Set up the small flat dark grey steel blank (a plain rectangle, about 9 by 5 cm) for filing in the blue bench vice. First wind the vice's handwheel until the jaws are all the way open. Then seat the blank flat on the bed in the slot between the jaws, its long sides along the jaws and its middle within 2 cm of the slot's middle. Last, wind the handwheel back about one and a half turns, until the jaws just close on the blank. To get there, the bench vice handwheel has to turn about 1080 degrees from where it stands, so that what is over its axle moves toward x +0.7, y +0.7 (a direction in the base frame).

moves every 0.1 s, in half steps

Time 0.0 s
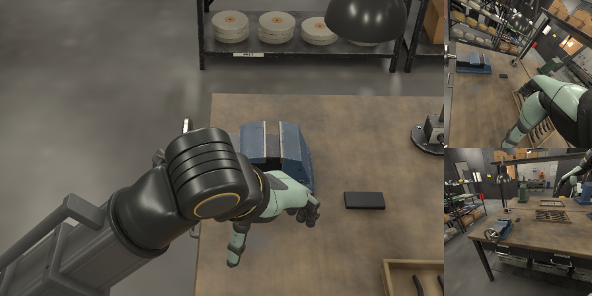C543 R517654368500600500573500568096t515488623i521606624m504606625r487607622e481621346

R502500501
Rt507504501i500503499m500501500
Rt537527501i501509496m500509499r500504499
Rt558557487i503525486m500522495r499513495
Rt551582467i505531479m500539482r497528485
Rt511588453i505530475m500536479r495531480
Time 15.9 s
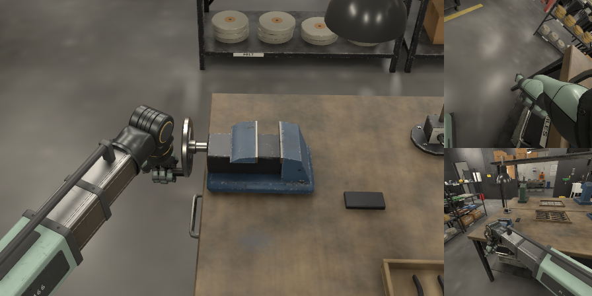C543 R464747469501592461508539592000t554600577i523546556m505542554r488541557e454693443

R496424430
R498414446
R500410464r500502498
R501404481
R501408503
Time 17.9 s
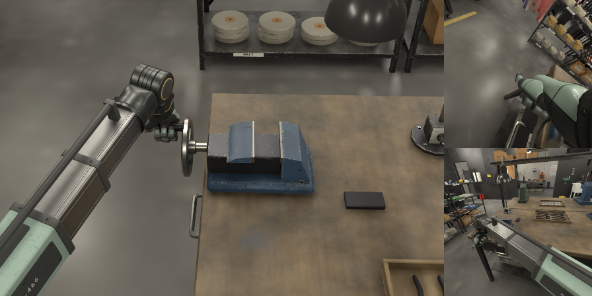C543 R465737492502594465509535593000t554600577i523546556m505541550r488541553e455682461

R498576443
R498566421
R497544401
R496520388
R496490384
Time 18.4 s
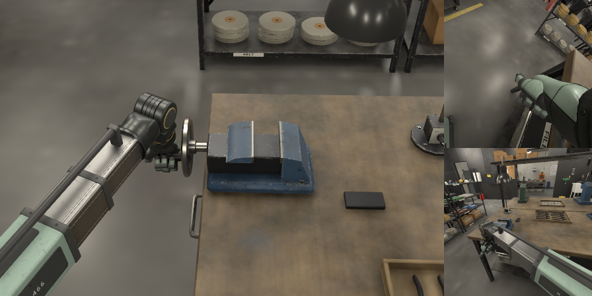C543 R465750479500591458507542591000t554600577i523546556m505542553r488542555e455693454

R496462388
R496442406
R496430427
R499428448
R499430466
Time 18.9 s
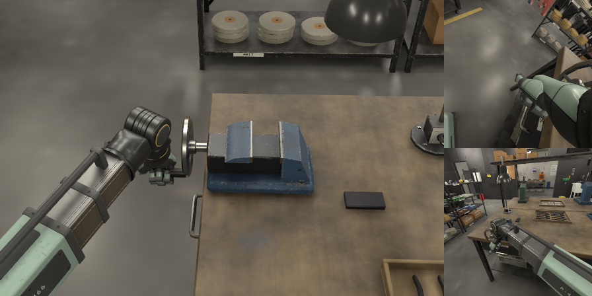C543 R464741462501593463509537593000t554600577i523546556m505541551r488540554e453688435

R499438480
R499450487
R500460493
R499468494
R501468496
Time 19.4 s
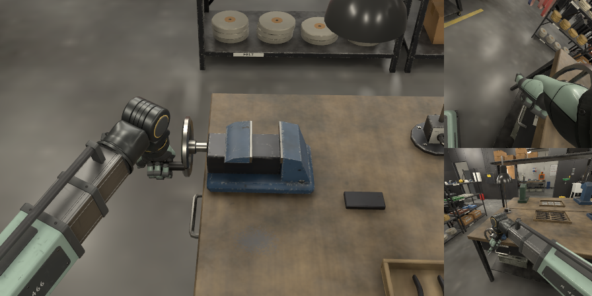C543 R464735461500592462508538592000t554600577i523547556m505542553r488541555e453682433

hold
hold
hold
hold
R502488494t501500501i501500500m500500498r500500498
Rt505499501i500502512m500501515r500501512
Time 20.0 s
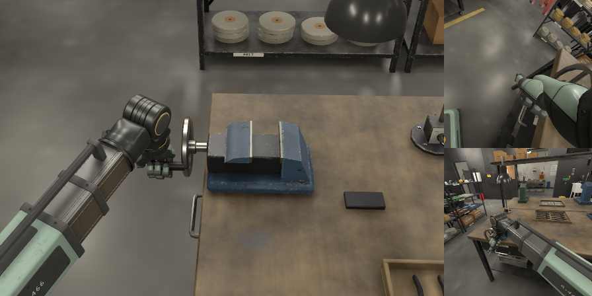C543 R464734461500592460507540592000t554600578i523546556m505542554r488541556e453681434

Rt507498502i499507527m500512534r500510526
R501488496t508497501i499514532m500521539r500514528
Rt506497501i501516525m498524529r500518525
Ri501511512m499512512r500510512
Ri500504503m500504504
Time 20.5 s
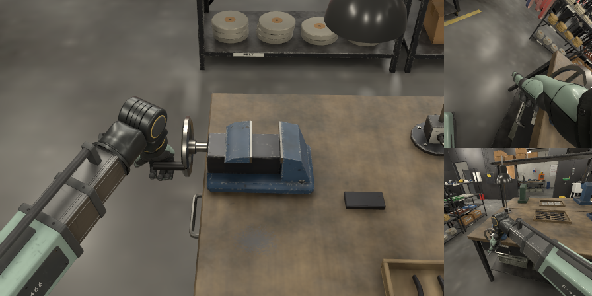C543 R464733460502594465509535593000t563596580i523561592m505563596r488558591e452681431

R501498498
Ri500499499
hold
hold
R491498499i500502503m500503503r500502503
R479496498i500503503r500503504
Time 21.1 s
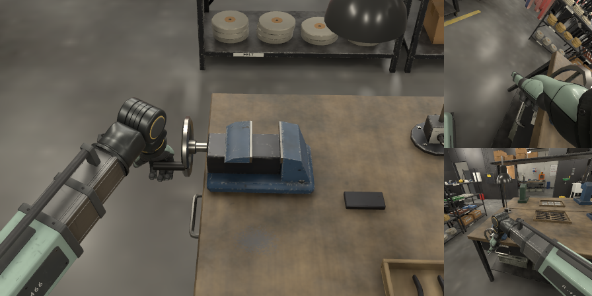C543 R464733460502594465510534593000t564596580i523562593m505564598r488559593e451681431

R461494498i500505505m500505505r500505505
R448494499
R438496499i500506505m500507505r500506504
R435496500i500504502m500504503r500504503
R440486500i500507504m500508505r499507505
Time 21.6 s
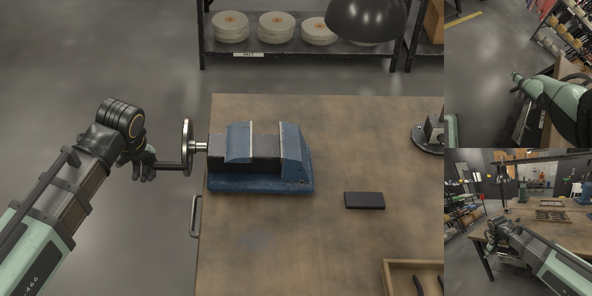C543 R453732460502594465510534593000t564596580i523569599m505571605r488567599e443680430

R445472499i500504502m500504503r499504503
R459448496i500508504m500508504r499508504
R476426493502504501500i500504502m500505502r500504502
R502402487503508499500i501507503m500508503r500507503
R527384482503514499500
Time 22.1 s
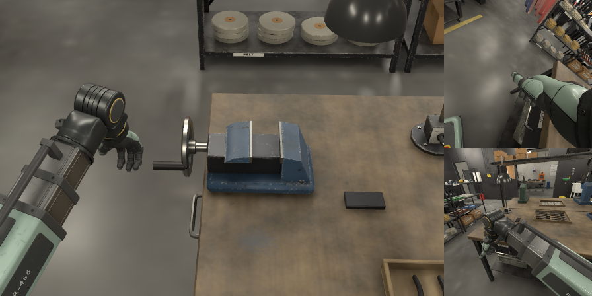C543 R447720459502594466512533594000t564596580i523578604m505582610r487576605e437673428

R558380479502520497500
R586386476503526495500
R611404476506532494500
R628420478506538494500
R640438479507544493500
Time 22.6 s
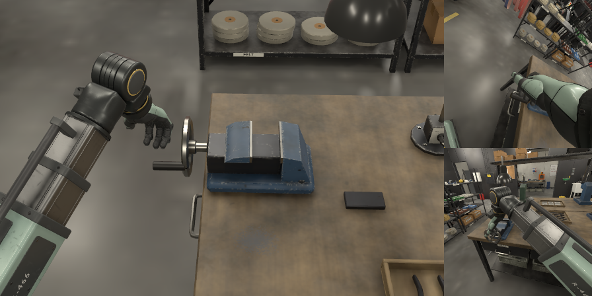C543 R465700455498595470531529591000t564596580i524580605m505584611r487578605e447656425

R647452483508548491500
R653468485508550491500
R653480487508550491500
R656490490508550491500
R655498491509550490500
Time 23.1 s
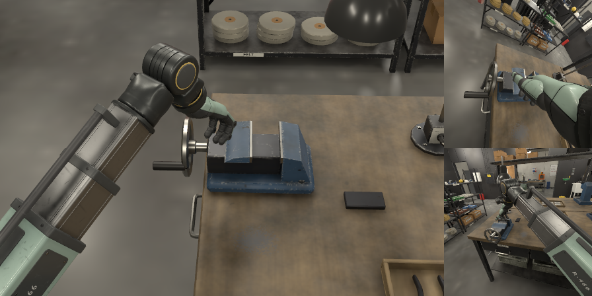C543 R494695453494597477560522577000t564596580i524580605m505584611r487578605e467650424

R656506494509550490500
R655512496509550490500
R655518499509550490500
R654524500509550490500
R653528502509548490500
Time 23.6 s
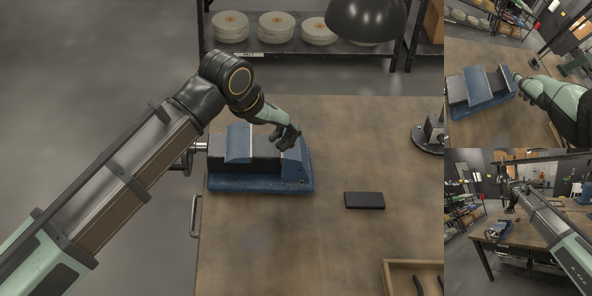C543 R524698453493599486584514553000t564596580i524580605m505584611r487578605e487652426

R653534502509550490500
R651538505509550490500
R650542507509550490500
R647548510509548490500
R645552511509546490500
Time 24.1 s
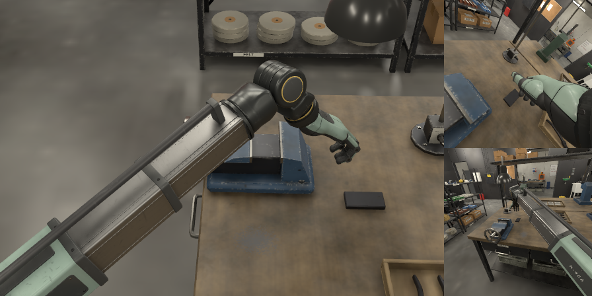C543 R553705455495600494597506523000t564596580i524580605m505584611r487578605e508659432

R638558513508542491500
R629562512507538493500
R611564514506532494500
R589562512504526493500
R562550508503520495500
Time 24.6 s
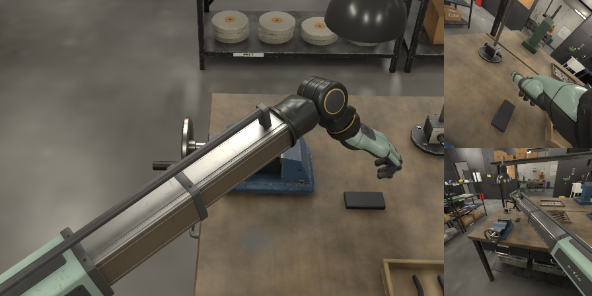C543 R575717458498600499600502500000t564596580i524580605m505584611r487578605e527669439

R539538502
R521524502
R510512499501504498500
hold
hold
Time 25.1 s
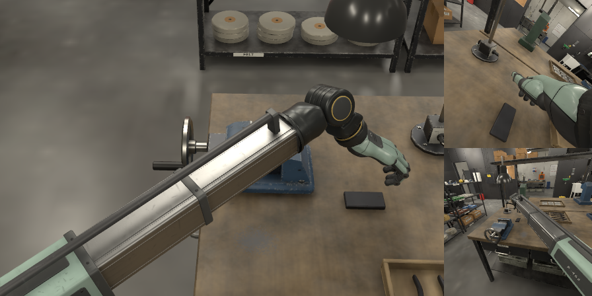C543 R579721458500600500600500496000t564596580i524580605m505584611r487578605e531674441

R500500500500500500500
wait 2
R500498500t507491506i499503507m500501502
Rt512462525i499510517m500505506r500489496
Rt495431540i500524517m501512510r501475487
Rt458411538i501521511m501518511r503466469
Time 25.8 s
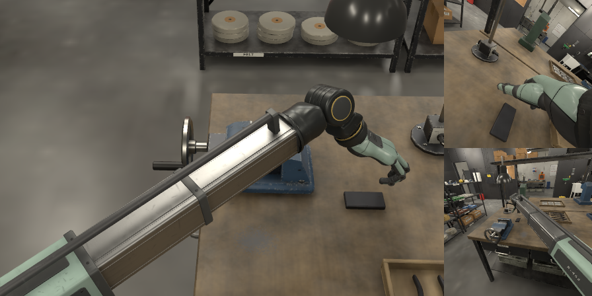C543 R579721458500600500600500496032t571549611i523599623m505593619r487560597e531674441

Rt446427522i501512504m501516508r503473467
Rt459456505m501510504r502487476
Rt480480497i500499500r501496490
Rt489492498r500499496
R500500500r500500498
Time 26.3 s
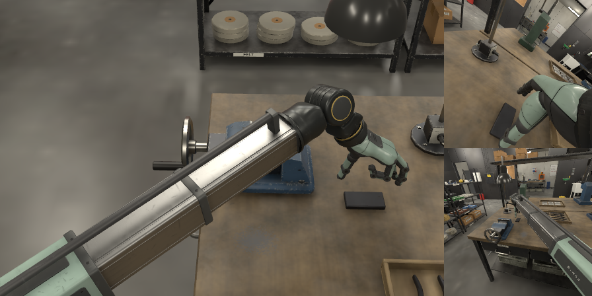C543 R579721458500600500600500496096t518488623i523602626m506607625r490540567e531674441

R500508500
R499518497
R499534497
R498548496
R499556497
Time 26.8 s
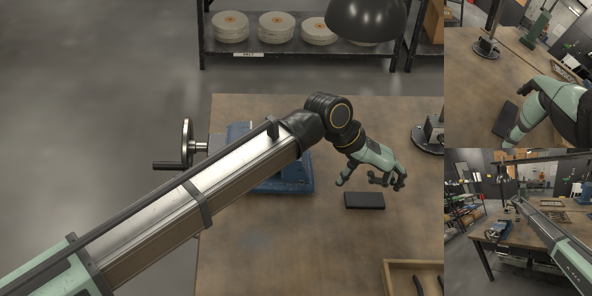C543 R579726458500600500600500496096t515488623i523601626m506607625r490540566e531678440

R499556497500498500500
R499546497
R498538499
R500530500
R500522500
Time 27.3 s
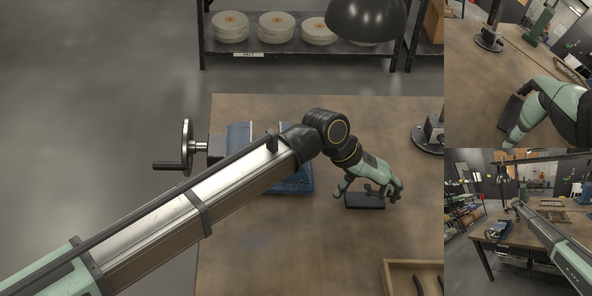C543 R579735457500600500600500497096t515488623i523601626m506607625r490540566e531686440

R500516500
hold
hold
Rt500504501i500501500m500498500
Rt500507502i500498500m500495500
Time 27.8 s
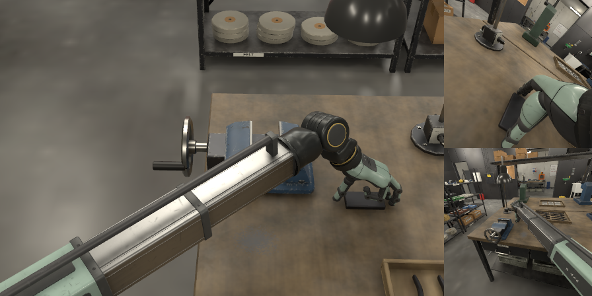C543 R578736457500600500600500497096t515490623i523601626m506606625r490540566e531688440

Rt500507501
Rt500505501i500497500m500495500
Rt500503500i500497499m500495500
Ri500497500m500495500
Ri500496500m500495500
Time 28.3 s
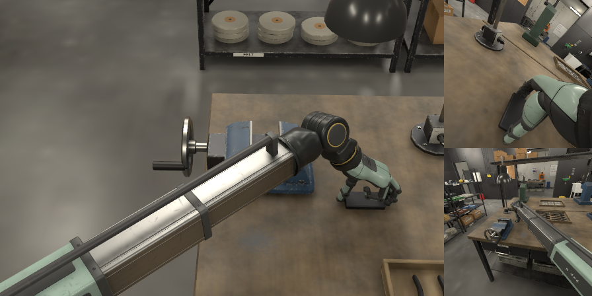C543 R579736457500600500600500497085t515497625i523597625m506597625r490540566e531688440

Ri500502500m500495500
Rt500501499m500495500
Rt500503500m501500500
Rt500502500m500501500
Rt500510501i500494501m500495500r500500499
Rt501521501i500488501m499488499r500500497
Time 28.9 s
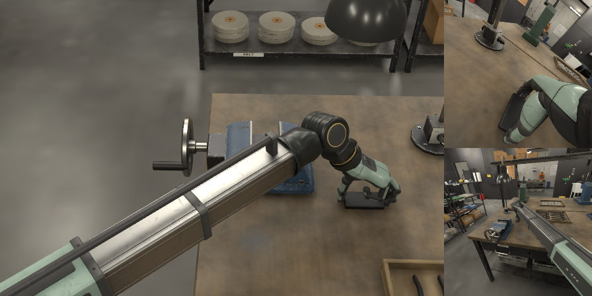C543 R578736457500600500600500497083t515498624i523598626m506596625r490540566e531688440

Rt501531500i499484502m500483499
Ri499487501r500500497
Rt501531499i499486501m500483499r500500497
hold
Rr500500497
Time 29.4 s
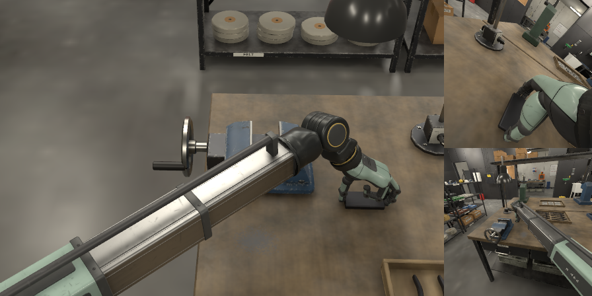C543 R578736457500600500600500497079t515500625i523594626m506594625r490540561e531688440

Rr500501497
hold
Rr500501497
hold
hold
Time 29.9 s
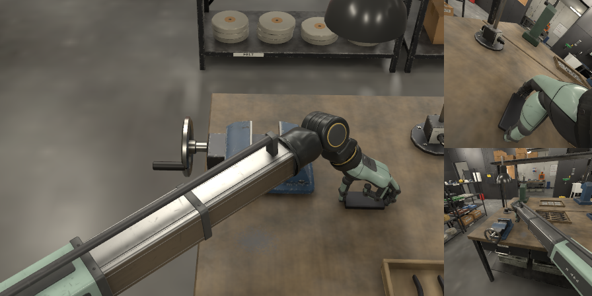C543 R578736457500600500600500497079t515500625i523594626m506594625r490542557e531688440

R500490500r500501499
R500480500
R500464500
R501454498
R501452498
